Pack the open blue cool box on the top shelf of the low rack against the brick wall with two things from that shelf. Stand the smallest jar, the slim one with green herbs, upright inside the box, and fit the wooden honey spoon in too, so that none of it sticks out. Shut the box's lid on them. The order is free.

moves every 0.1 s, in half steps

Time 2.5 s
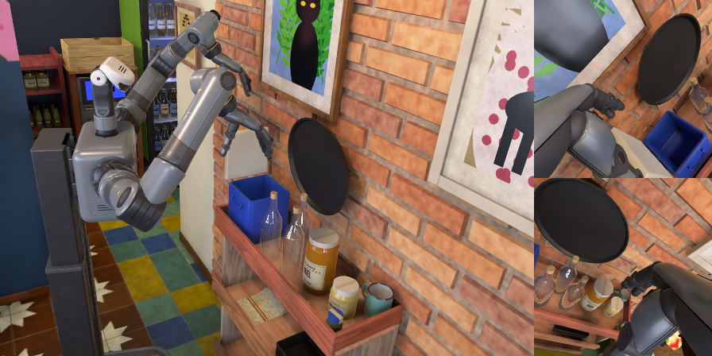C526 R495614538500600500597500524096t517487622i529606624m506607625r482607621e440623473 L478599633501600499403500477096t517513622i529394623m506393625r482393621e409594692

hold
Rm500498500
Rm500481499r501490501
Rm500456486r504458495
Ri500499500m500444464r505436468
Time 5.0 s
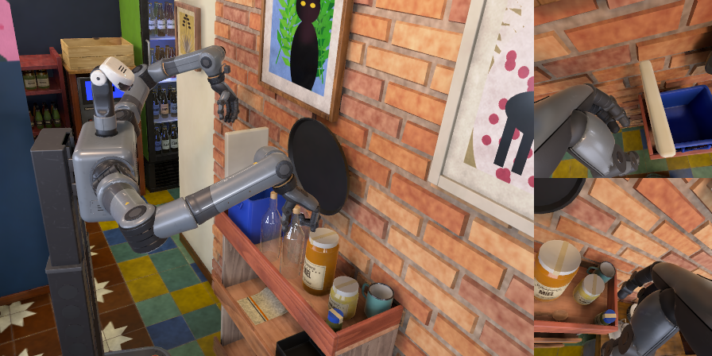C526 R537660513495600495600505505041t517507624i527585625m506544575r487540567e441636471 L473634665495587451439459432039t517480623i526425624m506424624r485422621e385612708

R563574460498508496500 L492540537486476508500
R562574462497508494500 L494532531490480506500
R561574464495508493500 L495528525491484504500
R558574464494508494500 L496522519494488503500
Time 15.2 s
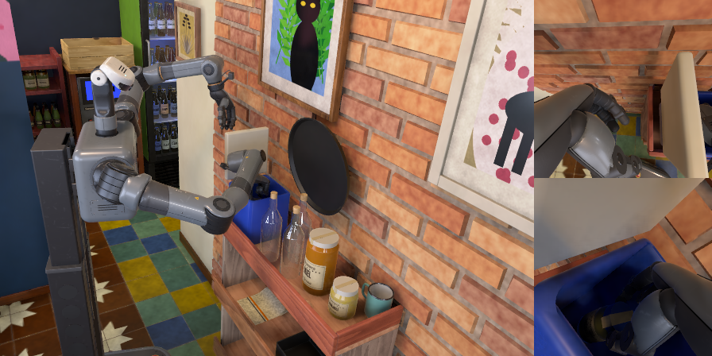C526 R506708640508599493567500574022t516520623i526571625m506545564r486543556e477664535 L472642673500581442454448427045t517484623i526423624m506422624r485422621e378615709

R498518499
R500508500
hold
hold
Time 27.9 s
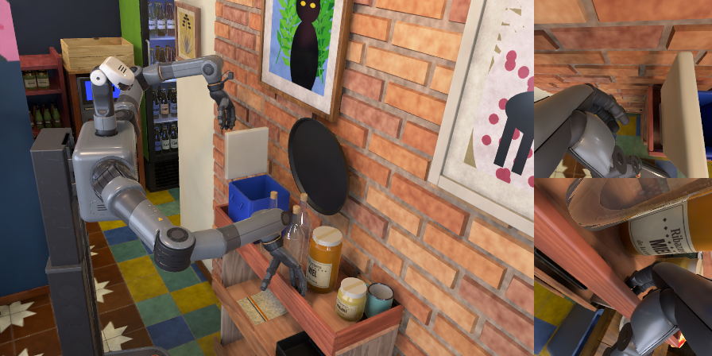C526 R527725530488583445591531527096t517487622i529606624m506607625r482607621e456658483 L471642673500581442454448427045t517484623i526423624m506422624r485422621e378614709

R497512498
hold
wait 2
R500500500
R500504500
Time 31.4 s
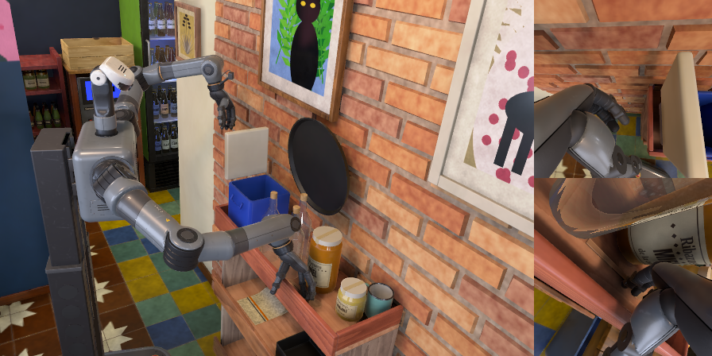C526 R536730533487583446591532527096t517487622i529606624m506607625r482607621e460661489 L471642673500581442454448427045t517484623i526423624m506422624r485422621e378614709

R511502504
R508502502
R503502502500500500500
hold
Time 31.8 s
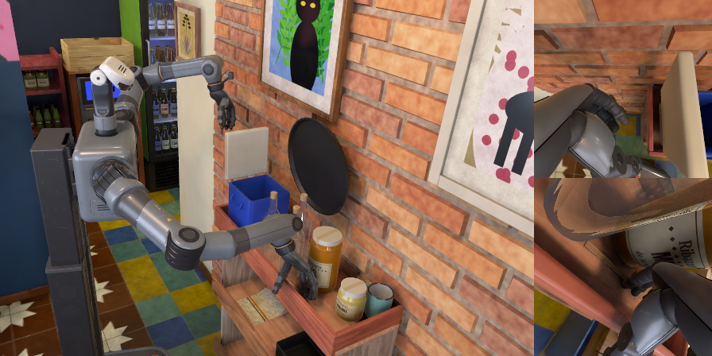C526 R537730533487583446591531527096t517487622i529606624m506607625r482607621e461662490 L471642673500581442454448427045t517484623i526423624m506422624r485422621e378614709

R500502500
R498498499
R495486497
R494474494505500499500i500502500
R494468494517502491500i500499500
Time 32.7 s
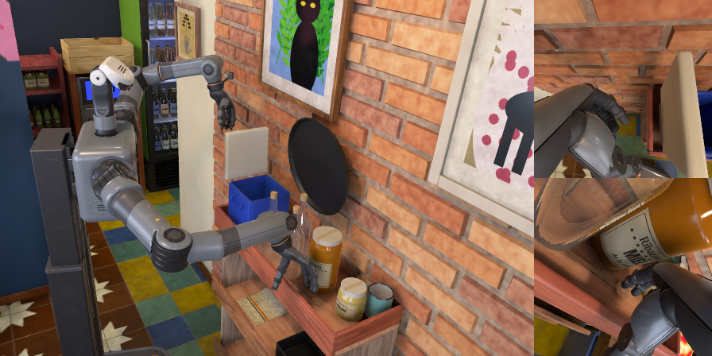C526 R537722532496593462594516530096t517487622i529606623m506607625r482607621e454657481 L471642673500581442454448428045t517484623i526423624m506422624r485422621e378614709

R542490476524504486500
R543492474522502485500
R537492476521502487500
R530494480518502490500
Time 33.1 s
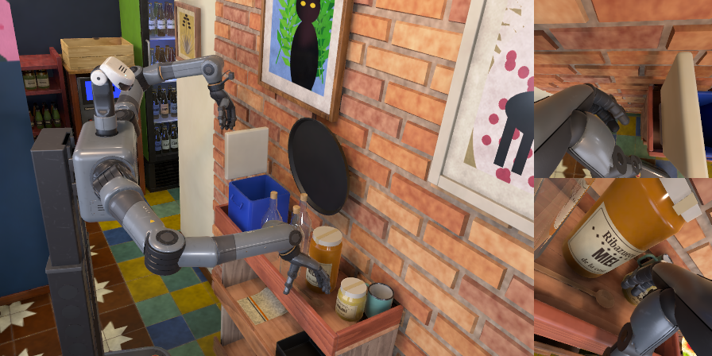C526 R547720527505598479596502529096t517487622i529606623m506607625r482607621e451657478 L472642673500581442454448427045t517484623i526423624m506422624r485422621e378614709

R521496487511502493500
R510498494
hold
hold
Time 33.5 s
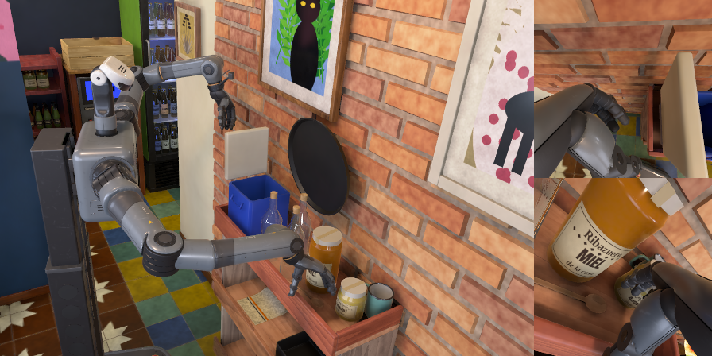C526 R550720526508598484596497528096t517487622i529606623m506607625r482607621e450657477 L472642673500581442454448427045t517484623i526423624m506422624r485422621e378614709

hold
Rm500499500
Rm500490501r500495501
Rm500464491r502472499
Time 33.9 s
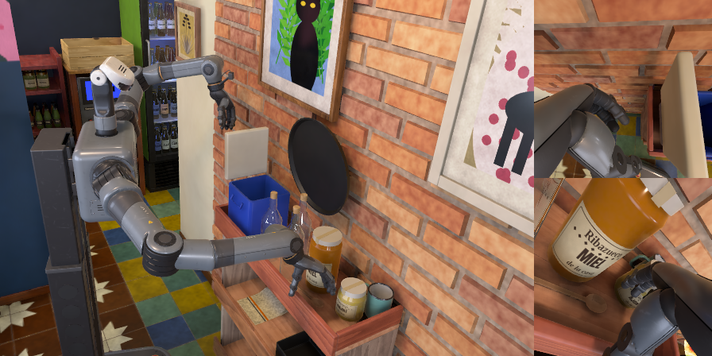C526 R549720526508598484596497528096t517487622i529606623m506602625r482604622e450657477 L471642673500581442454448427045t517484623i526423624m506422624r485422621e378614709

Rm500444470r505440478
Rm500449456r504440453
Rm500472463r502464452
Rr500490466
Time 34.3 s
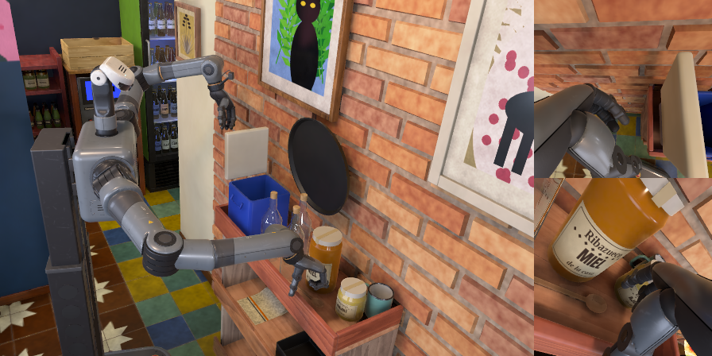C526 R549720526508598484596497528071t517487622i529606623m506545582r487540576e450657477 L471642673500581442454448427045t517484623i526423624m506422624r485422621e378614709

Rm500497493r500500488
Rm500500494r500500494
R502500501t500504501i499490502
R505500503t500509502i498484502
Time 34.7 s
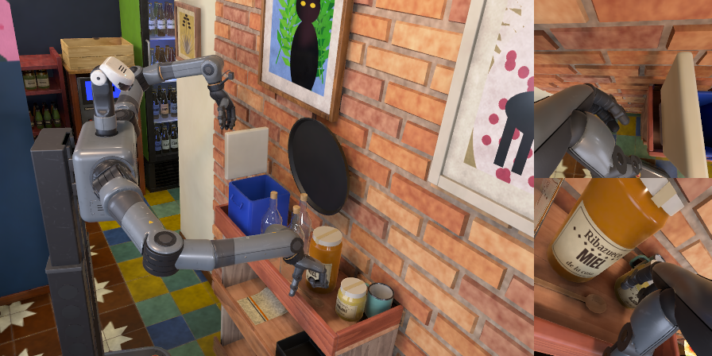C526 R550720526508598484596497528067t517489623i529601624m506544575r487540567e450657478 L471642673500581442454448427045t517484623i526423624m506422624r485422621e378614709

R507500504t500511501i498484498
R508500507t500512500i499488493
R508500507t500511496i499489487
R509500505t501513489i500490487
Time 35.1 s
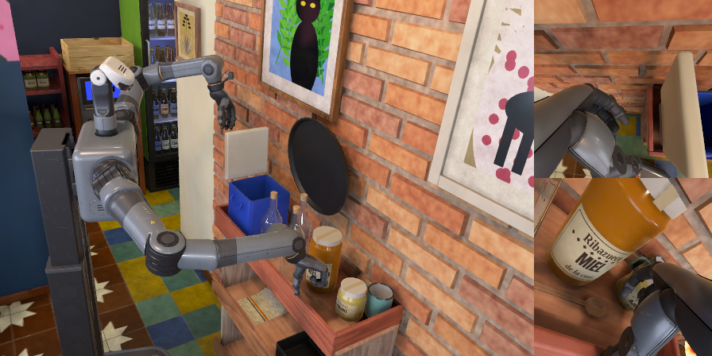C526 R551720527507598484596498528048t516499623i527584618m506544575r487540567e451658479 L471642673500581442454448427045t517484623i526423624m506422624r485422621e378614709

R511498504t501514493i500497499
R517496507t501517501i500498507m500500498r500500498
R524492514t500523506i499492507m500500497r500500497
R528496516t501532504i499482500m500500497r500500497
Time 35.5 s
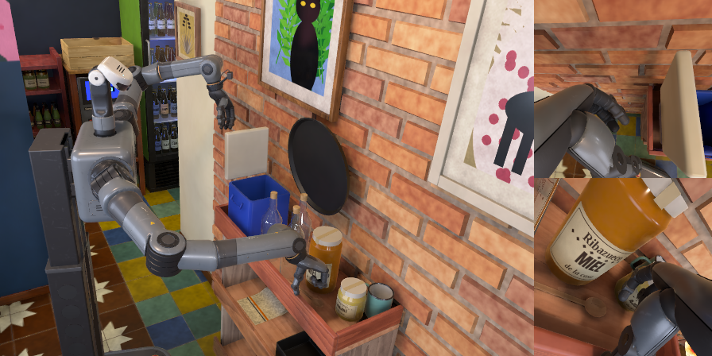C526 R551720527507598484596498528048t516496620i527578619m506544573r487540565e452659480 L471642672500582442454449427045t517484623i526423624m506422624r485422621e378614709

R524504514t502536501i499483496m500500497r500500497
R522508510t503540497i499489493m500500497r500500497
R524514510t503514499i501514498m500500503r500500502
R528518512t505524489i502515494r500500504
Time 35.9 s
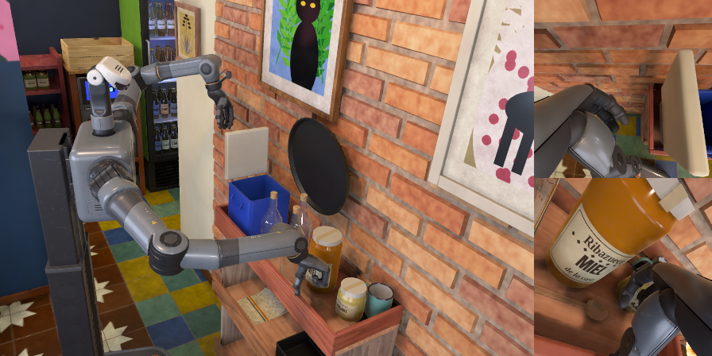C526 R553721528506598483596499528048t512492621i526569614m506544572r487540564e454660482 L470642673501582442454449427045t517484623i526423624m506422624r485422621e378614709

R530522513t506526482
R530524515t506529482m500500502
R538524518t506528484
R547528523t507527484
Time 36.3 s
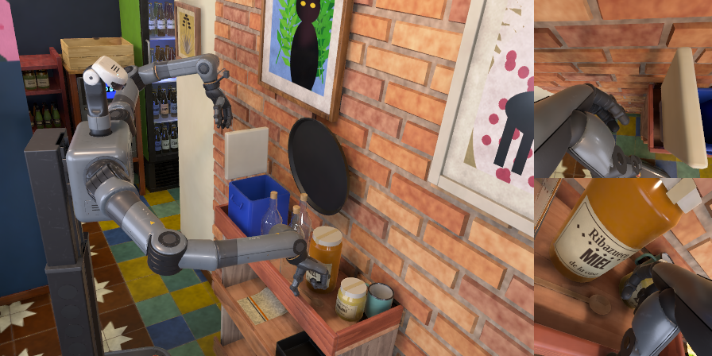C526 R551722527503598482596502528047t512497616i527577609m506544575r487541567e455661483 L468641672501582442454449427045t517484623i526423624m506422624r485422621e378614709

R523516504499500502500t507524488i500504504 L532512505
R523514504t507523489 L534512506
R536510514t506519490 L528510507
hold
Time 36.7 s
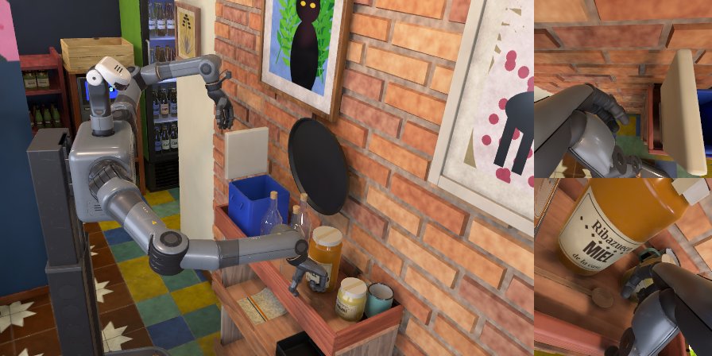C526 R549723525499598479596507528044t515502614i527580613m506544575r487541567e455660482 L470642672501582442454449427045t517484623i526423624m506422624r485422621e378615709

hold
R534510517t505519490
R532510516t505520490
R530508515
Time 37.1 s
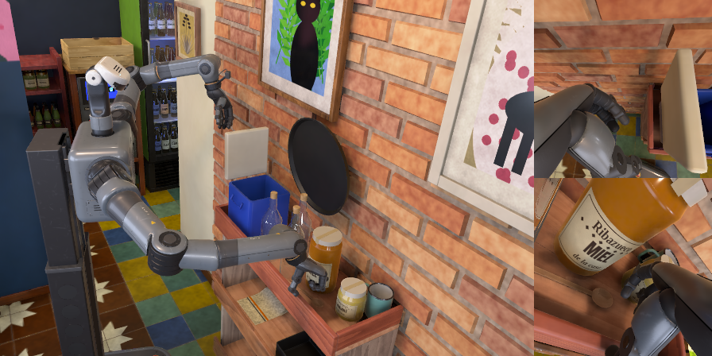C526 R549723525500598479596506528043t515503614i527580613m506544575r487541567e454660482 L469641672501582442454449427045t517484623i526423624m506422624r485422621e378615709

R530508515
R530508515
R529508514
R529506514
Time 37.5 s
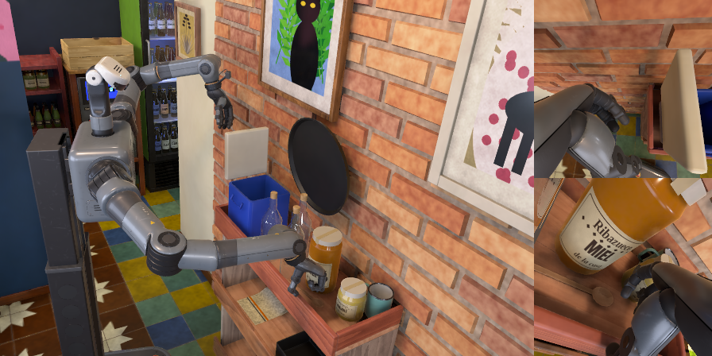C526 R548723525500598480596505528041t516505613i527580613m506544575r487541567e454660481 L469641672501582442454449427045t517484623i526423624m506422624r485422621e378615709

R529506514t505518491
R528506516
R526504515
R522504513
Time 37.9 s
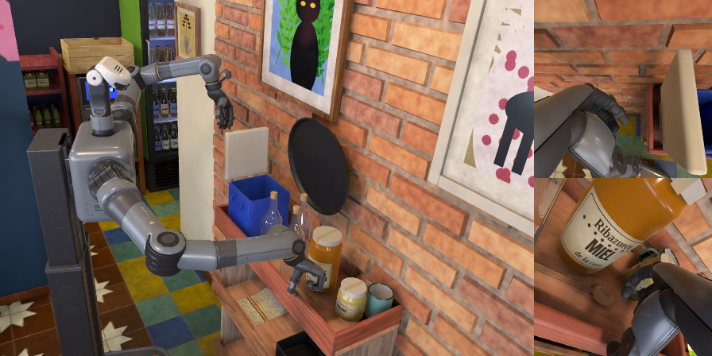C526 R548723525501598480596505528039t516507613i527580613m506544575r487541567e453659481 L470642672501582442454449427045t517484623i526423624m506422624r485422621e378614709

R517502510t505515493i500500499
R513496505506502494500t502507498i500499499
R511488504508502491500t502509499i500495499m500500499r500500499
R514480508506500490500t501515498i499488498m500500497r500500497
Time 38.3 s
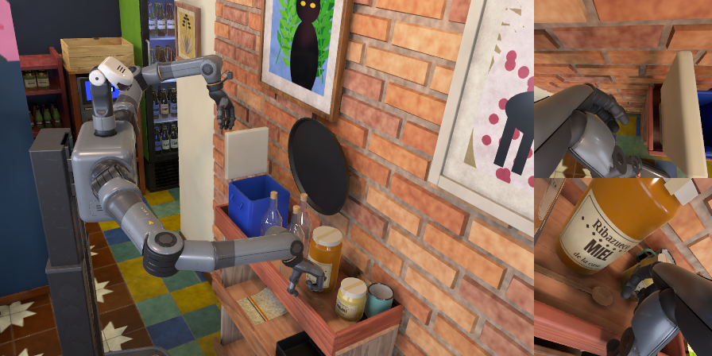C526 R548722525504598482596501529037t516507614i527578612m506544575r487541566e451658478 L471642673500582442455449427045t517484623i526423624m506422624r485422621e378615709

R516472509506500490500t502524495i499483495
R522468513506502490500t502526495i499486496m500500497r500500497
R534468517505502491500t502509494i501507499m500500502r500500502
R531494518504502498500
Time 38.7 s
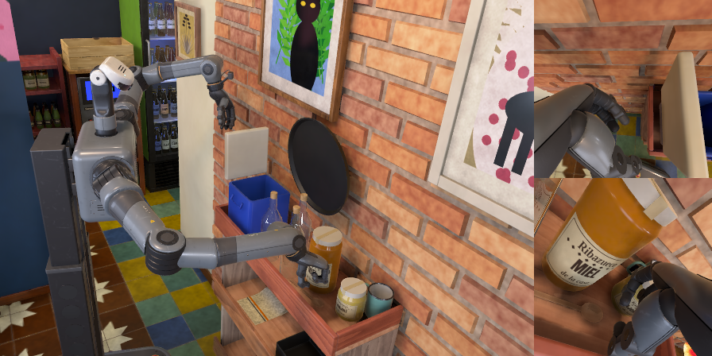C526 R553717528510599486596495528015t518524609i526569609m506544573r487540564e452657479 L471642673500581442455448427045t517484623i526423624m506422624r485422621e378614709

R532504516t499488498r500500503
R528506512
R523508509
R517506507
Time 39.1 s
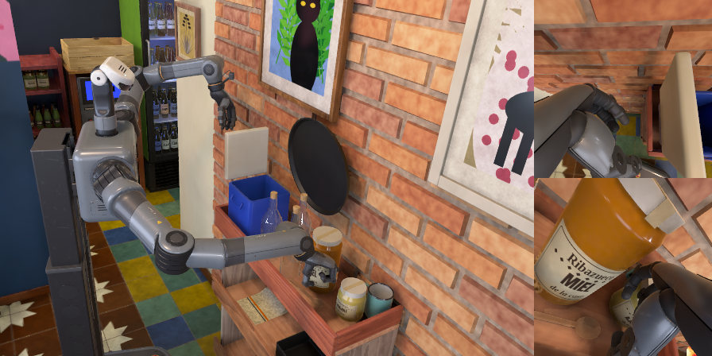C526 R559719530510599487596494528028t517516608i527576609m506544575r487541566e456660483 L472642672500581442454448428045t517484623i526423624m506422624r485422621e378614709

R507504504
R502500504
R501500503
R500500504i500501500 L497500501
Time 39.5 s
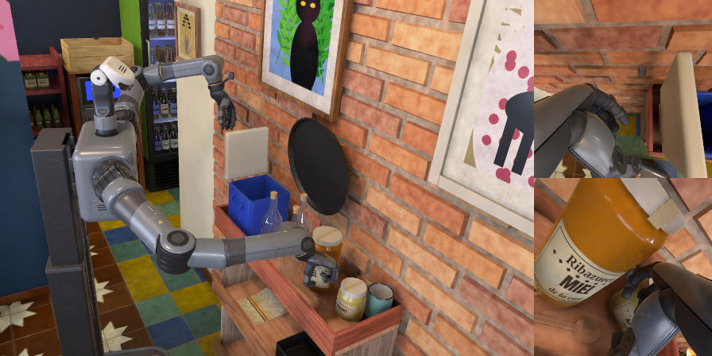C526 R559719531510599487596494528028t517516608i527576609m506544575r487541566e456660484 L472642673500581442454448428045t517484623i526423624m506422624r485422621e378614709

R499510502497500501500
R497522501496500502500
R496536500496500502500
R496546500
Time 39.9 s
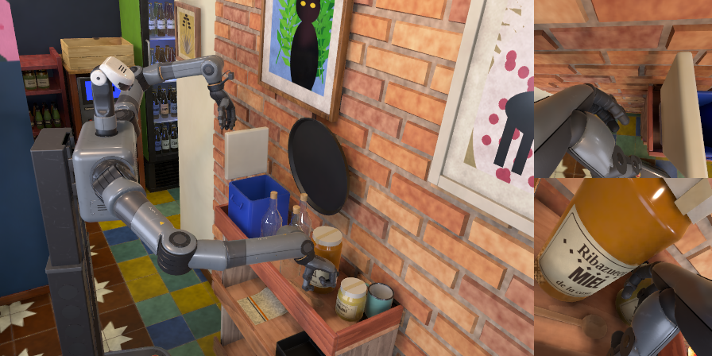C526 R559725531509598484596496528028t517516608i527577609m506544575r487541566e457662485 L472642673500581442454448427045t517484623i526423624m506422624r485422621e378614709

R496550500499500502500
R498548499499500502500
R500542500
R501536498
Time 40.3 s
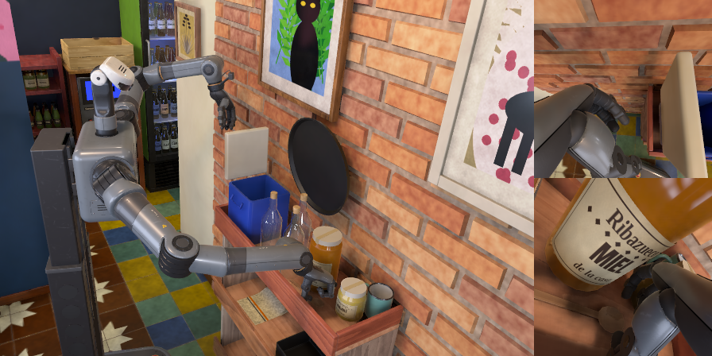C526 R558734531508598484596497528028t517516608i527577609m506544575r487541566e458666487 L472642673500581442454448427045t517484623i526423624m506422624r485422621e378614709

R500528500
R500520500
R498510499
hold
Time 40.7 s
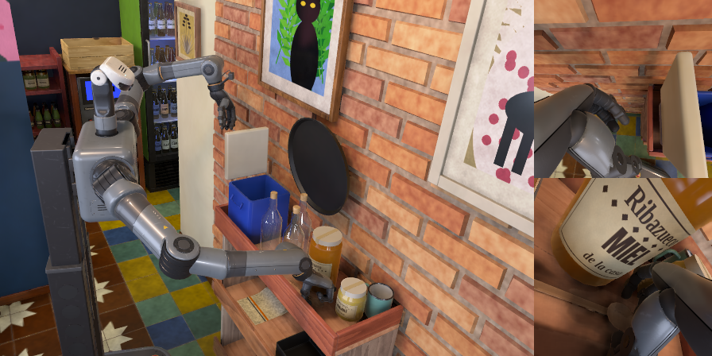C526 R558738531508598484596497528028t517516608i527577609m506544575r487541566e458667488 L472642673500581442454448427045t517484623i526423624m506422624r485422621e378614709

R500500500
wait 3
R500502500
hold
R500502500
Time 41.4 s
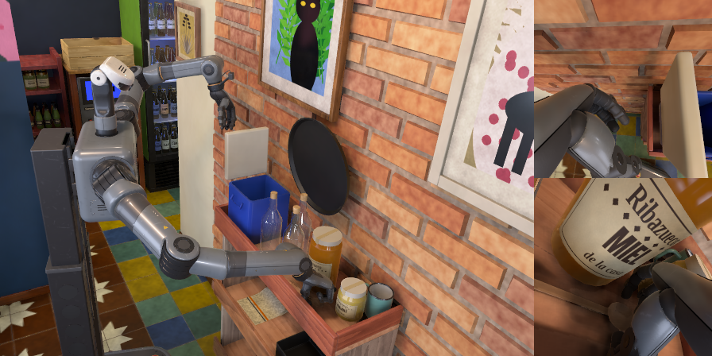C526 R558739531508598484596497528028t517516608i527577609m506544575r487541566e458668489 L472642673500581442454448427045t517484623i526423624m506422624r485422621e378614709

R500502500
R500504500
hold
R498504499i500499500
Rt500505500i499495500
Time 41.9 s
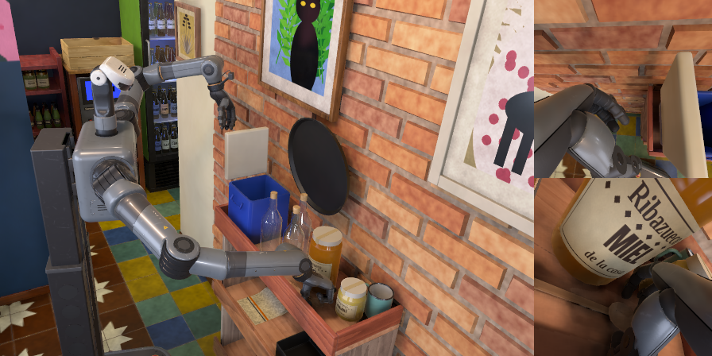C526 R558739531508598484596497528028t517516608i527577609m506544575r487541566e458668489 L471642673500581442454448427045t517484623i526423624m506422624r485422621e378614709

hold
hold
Rt500503500i499495500
hold
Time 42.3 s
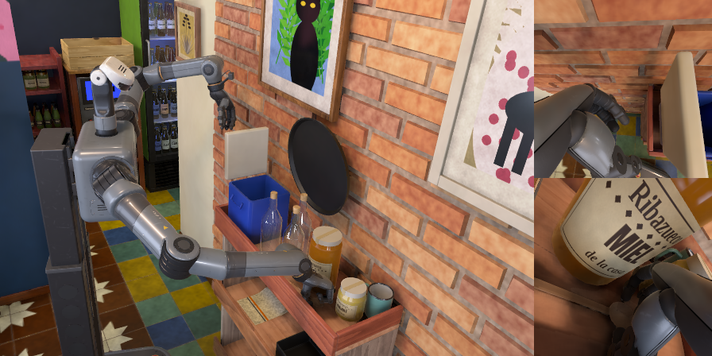C526 R558739531508598484596497528021t517520608i526572609m506544575r487541566e458668489 L471642673500581442454448427045t517484623i526423624m506422624r485422621e378614709

Rt500502500i499495500
Rt500502500i499495500
R501502498t500503500
Rt500499500i500500501
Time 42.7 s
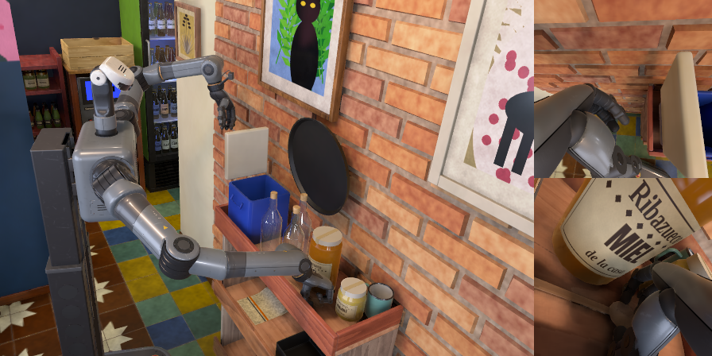C526 R558739531508598484596497528017t517522608i526567609m506544575r487541566e458668489 L471642673500581442454448427045t517484623i526423624m506422624r485422621e378614709

R501504498t501501499i500499499m500500499r500500499
Rt501502499i500498499m500500497r500500497
Rt501504499i500496499
R500502500m500500497r500500497
Rm500500497r500500497
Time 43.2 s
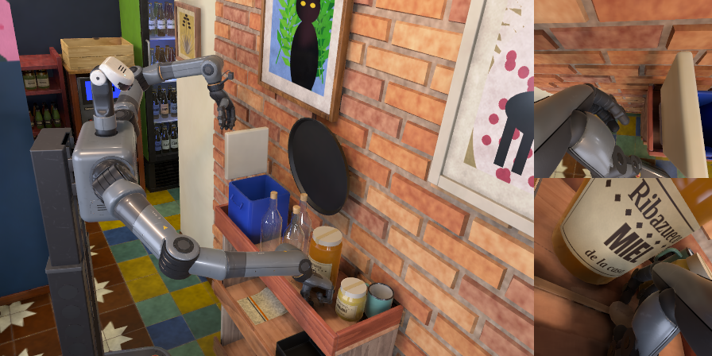C526 R558739531508598484596497528016t517523608i526567609m506544571r487541563e458668489 L471642673500581442454448427045t517484623i526423624m506422624r485422621e378614709

Rt500503499m500500497
Rm500500497r500500497
hold
Rm500500497r500501498
hold
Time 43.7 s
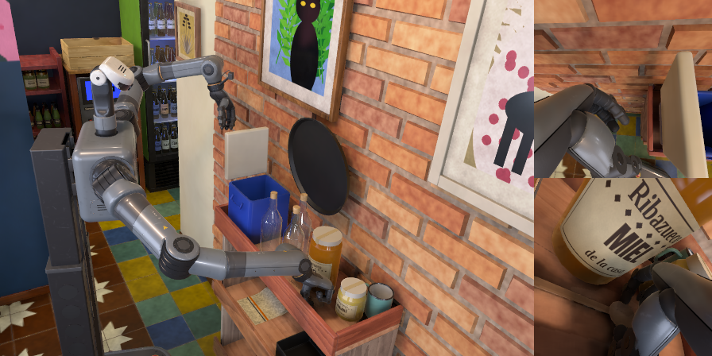C526 R558739531508598484596497528016t517523608i526568609m506544567r487541560e458668489 L471642673500581442454448427045t517484623i526423624m506422624r485422621e378614709

R500498500
R500490500m500500499r500501499
R503484499
R502480501
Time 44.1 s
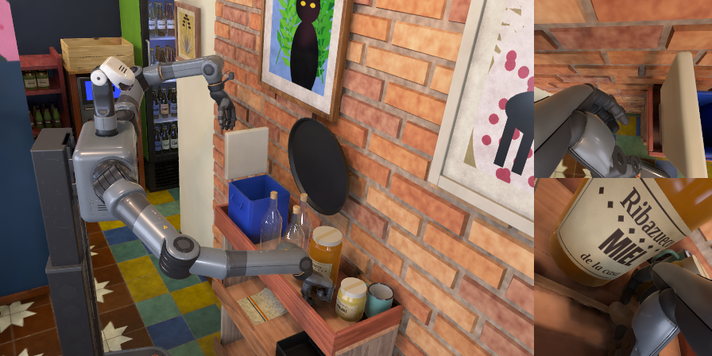C526 R559737531508598484596497528015t517524608i526567609m506544566r487542558e458667488 L472643673500581442454448427045t517484623i526423624m506422624r485422621e378614709

R500480500
R498480499t501500500i500497499
R498476499i500498499m500500501r500499501
R500472500m500500502r500499502
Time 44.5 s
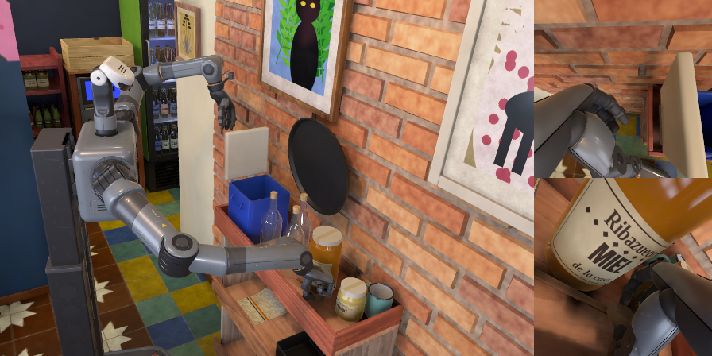C526 R558733531508598484596497528015t517524608i526566609m506544566r487542559e457665487 L472642673500581442454448427045t517484623i526423624m506422624r485422621e378614709

R500468500502500501500t500502499i500497499
R498466499m500500502
R498464499
R497464498
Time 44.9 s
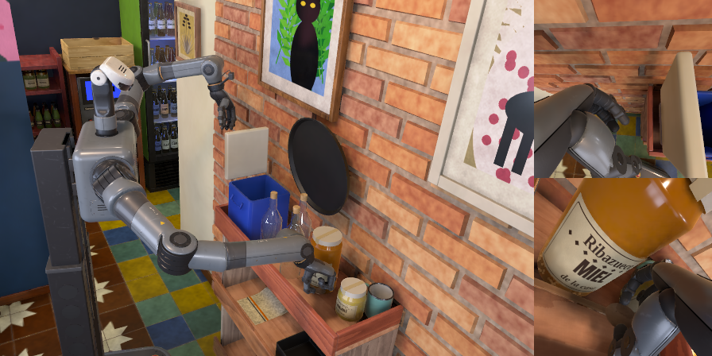C526 R558725531508598484596497528015t517524608i526567609m506544568r487541560e457662485 L472642673500581442454448427045t517484623i526423624m506422624r485422621e378614709

R498464499
R497466501
R498468499
R498472499
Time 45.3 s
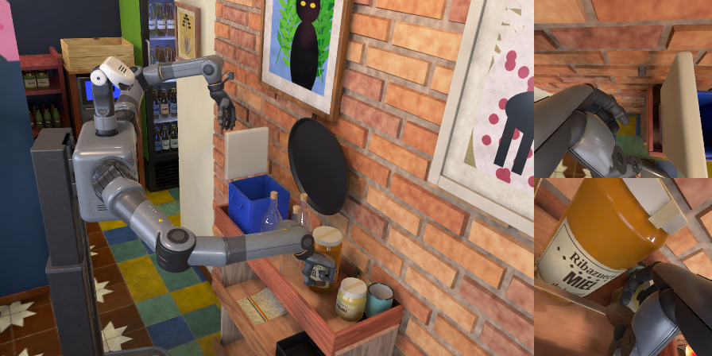C526 R558718530508598484596497528015t517524608i526567609m506544568r487541560e457659484 L472642673500581442454448427045t517484623i526423624m506422624r485422621e378614709

R498480499
hold
hold
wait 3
Rm500500501r500500501
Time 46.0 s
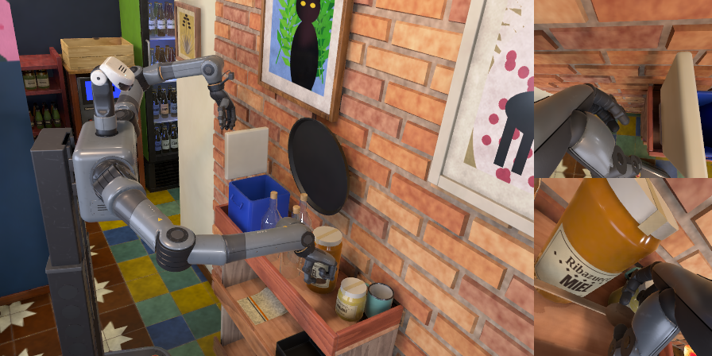C526 R558716530507598484596497528015t517524608i526567609m506544568r487541560e456658483 L472642673500581442454448427045t517484623i526423624m506422624r485422621e378614709

Rt500501500
Ri500497499m500500502r500500502
Rt500500499
Ri500498499m500500502r500499502
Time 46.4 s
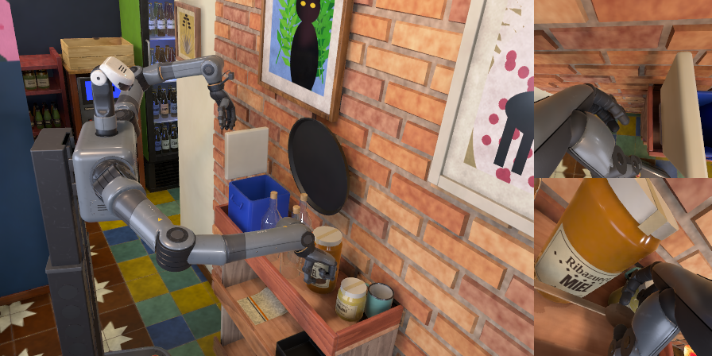C526 R558716530507598484596497528015t517524608i526566609m506544570r487541562e456658483 L472642673500581442454448427045t517484623i526423624m506422624r485422621e378614709

hold
hold
R497488498t500502500i500497499m500500501r500500501
R491474495m500499500r500501500
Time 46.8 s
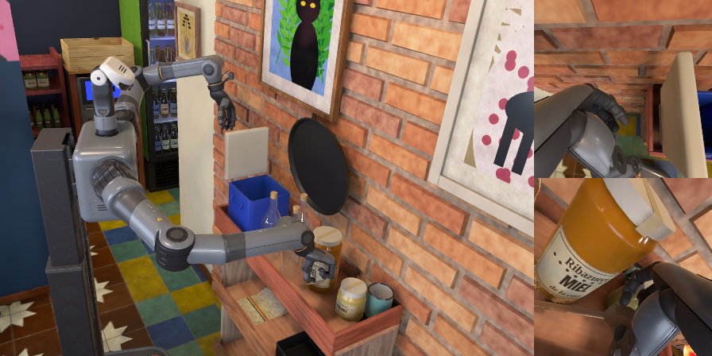C526 R557714530507598484596497528015t517524608i526566609m506544571r487540564e456657483 L472643673500581442454448427045t517484623i526423624m506422624r485422621e378614709

R488460493m500500499r500501499
R483454493499502502500t500502499m500500498
R477446491498504503500r500500498
R472440493498506503500
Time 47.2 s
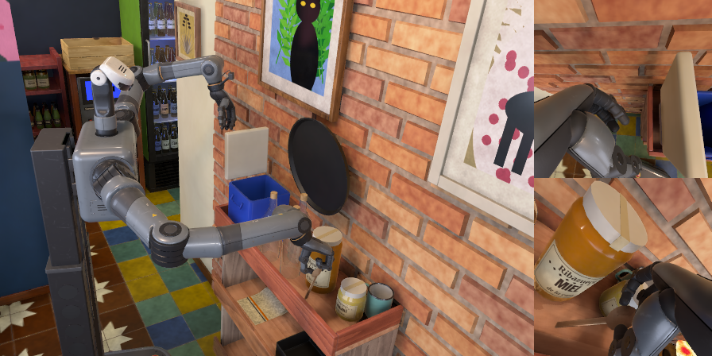C526 R554706528506598483596498527014t517524608i526566609m506544570r487541562e454652480 L472642673500581442454448427045t517484623i526423624m506422624r485422621e378614709

R463434499497502505500
R458430508496500507500
R456426520493496508500
R455428534493492508500i500496498m500500499
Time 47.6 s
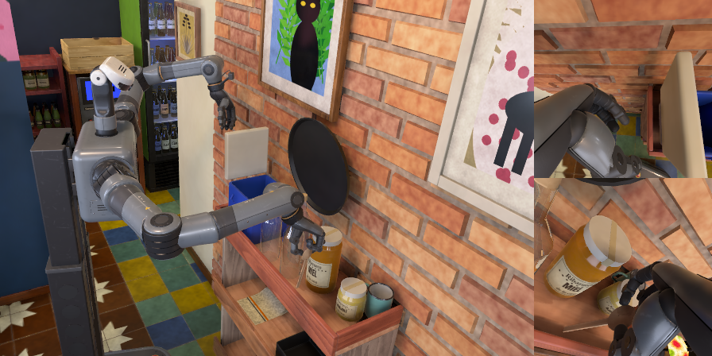C526 R544689531502598480596504527014t517524608i526566609m506544570r487541561e451644477 L472642673500581442454448427045t517484623i526423624m506422624r485422621e378614709

R454430547492488507500t501502499m500500498r500500499
R456434555491486504500t501503499i500495498
R459438562492486502500m500500498r500501498
R462440566494486503500m500500498r500501498
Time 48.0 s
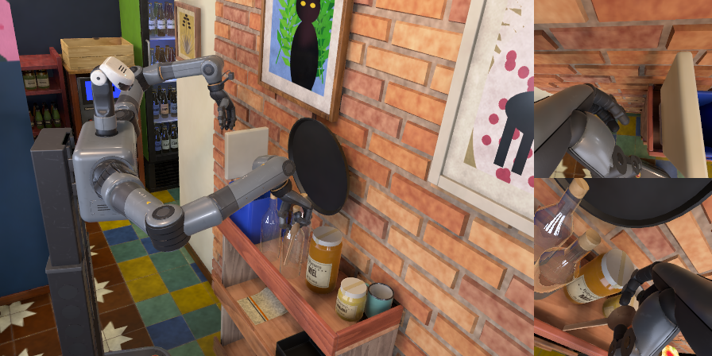C526 R534675543502596474593508536014t517524608i526566609m506544567r487542560e453640479 L472642673500581442454448427045t517484623i526423624m506422624r485422621e378614709

R462444568495484501500t500502498i500496498
R464448574496484500500t500502499m500500501r500500501
R465450577494486499500
R466452578495486497500r500499502
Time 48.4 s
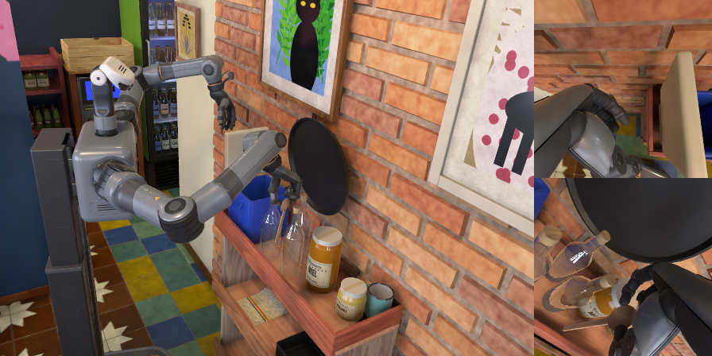C526 R527663559506595470588509546014t517524608i526566609m506544568r487542560e460638485 L472642673500582442454448427045t517484623i526423624m506422624r485422621e378614709

R467456580496486495500m500500501e538496546
R468460583494486494500e540496551
R469464584494486494500e540490558
R471466585495486493500e536484561
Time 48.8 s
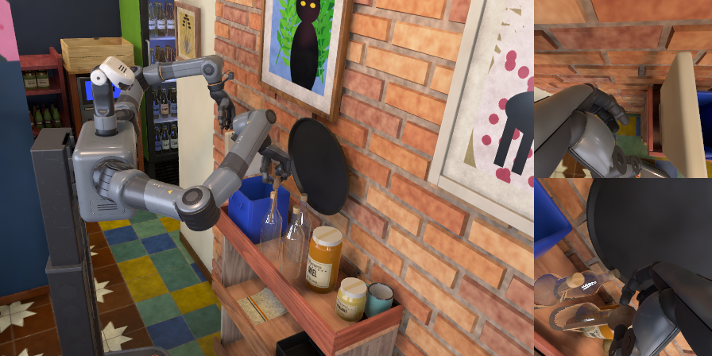C526 R520654577514593467583507555014t516524608i526566609m506544568r487541561e469636496 L472642673500581442454448427045t517484623i526423624m506422624r485422621e378614709

R473468586494486490500e535486567
R474470589494486490500
R477474591494488490500e524464570
R481478588494490487500e518456568 L500500500
